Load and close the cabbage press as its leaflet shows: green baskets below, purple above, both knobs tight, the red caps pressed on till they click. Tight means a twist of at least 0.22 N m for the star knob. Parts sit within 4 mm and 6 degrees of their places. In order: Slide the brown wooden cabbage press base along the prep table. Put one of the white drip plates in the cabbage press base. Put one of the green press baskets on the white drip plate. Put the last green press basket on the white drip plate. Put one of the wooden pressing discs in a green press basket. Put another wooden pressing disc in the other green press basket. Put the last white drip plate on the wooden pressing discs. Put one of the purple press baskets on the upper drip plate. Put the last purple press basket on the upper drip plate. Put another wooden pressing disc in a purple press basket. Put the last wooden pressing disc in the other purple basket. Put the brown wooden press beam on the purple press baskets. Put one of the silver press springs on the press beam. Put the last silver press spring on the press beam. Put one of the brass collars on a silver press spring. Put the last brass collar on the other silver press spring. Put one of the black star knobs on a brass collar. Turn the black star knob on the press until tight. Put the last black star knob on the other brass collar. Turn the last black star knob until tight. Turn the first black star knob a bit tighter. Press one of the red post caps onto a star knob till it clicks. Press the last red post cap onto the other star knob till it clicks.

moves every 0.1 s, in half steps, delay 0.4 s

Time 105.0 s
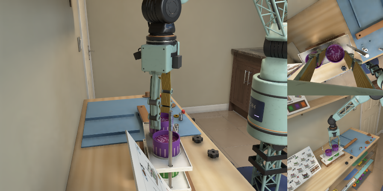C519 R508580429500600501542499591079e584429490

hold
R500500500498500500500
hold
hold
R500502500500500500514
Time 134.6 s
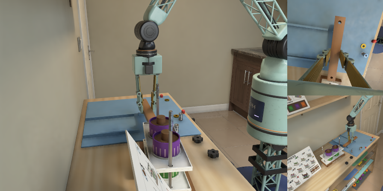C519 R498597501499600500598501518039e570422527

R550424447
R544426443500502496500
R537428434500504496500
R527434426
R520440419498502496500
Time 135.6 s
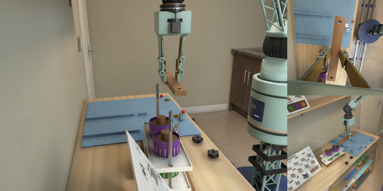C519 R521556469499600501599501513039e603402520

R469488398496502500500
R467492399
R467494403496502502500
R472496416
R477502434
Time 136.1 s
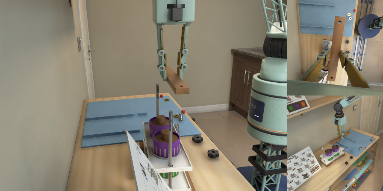C519 R518546442500600502599500511039e601409506

R485514461
R493522483
R498516496
hold
hold
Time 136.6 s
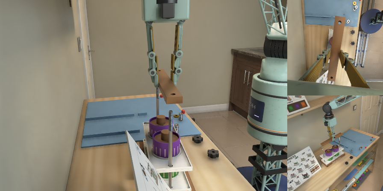C519 R510544419501600502600499509039e593421492

R500504502500502500500
R500508502
R500510502
R500510500
R500510500
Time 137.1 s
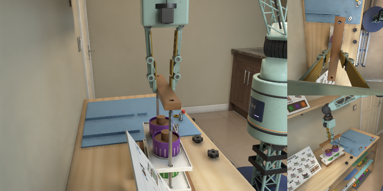C519 R509547416500600500600500509039e592422490

R500510500
hold
R500500500498500500500
R500498500
hold
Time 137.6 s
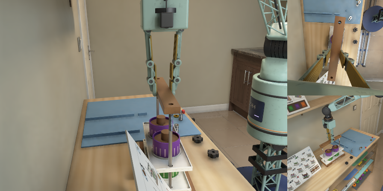C519 R509550417500600500600500509039e591423490

R500504500
R500518500
R500538500
R500558500
R500566500
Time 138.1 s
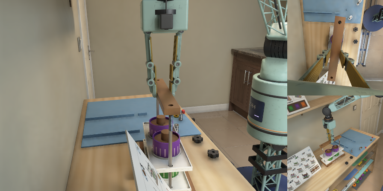C519 R509551416500600499600500509039e591423490

R500566500
R500556500
R500538500
R500526500
hold
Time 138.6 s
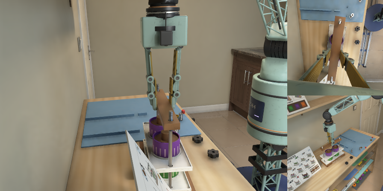C519 R509563416500600500600500509039e588427488

R500502500
hold
hold
R500500500500500500515
R500500500500500500513
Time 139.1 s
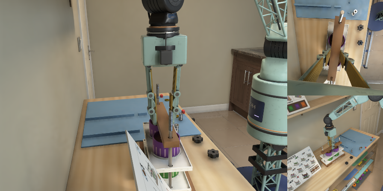C519 R509573416500600500600500509039e586430485

hold
hold
hold
hold
R500482500
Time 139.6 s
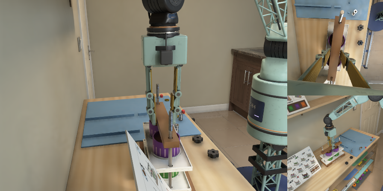C519 R509573416500600500600500509052e586430485

R502464502500500500483
R511454513
R524460526
R539474549
R551490572
R552506586
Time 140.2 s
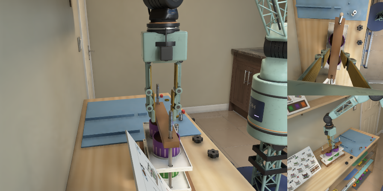C519 R509569417500600500600500509043e587428486

R546514589
R536522591
R530528594
R526532594
R522536594
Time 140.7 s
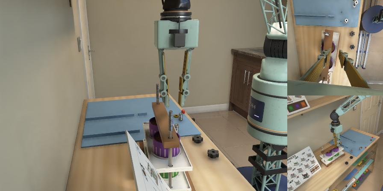C519 R520564432499600499600501508035e596415497

R518540593
R513540595
R514538593
R514540593
R514542593
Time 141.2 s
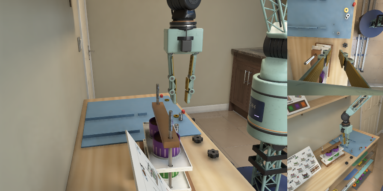C519 R529572457499600498600501509035e599408510

R514542593
R514540591
R514542591
R512540583
R511536569
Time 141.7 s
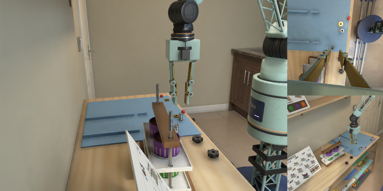C519 R532584483500600498600500509035e596406520

R507532543
R503528518
R502516502
R500506500
hold
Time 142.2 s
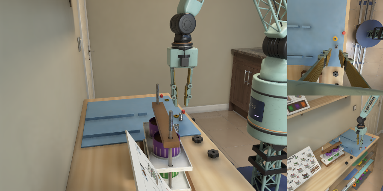C519 R536595507500600498600500509035e589407530

hold
hold
R502516498
R502532498502500500500
R500540498
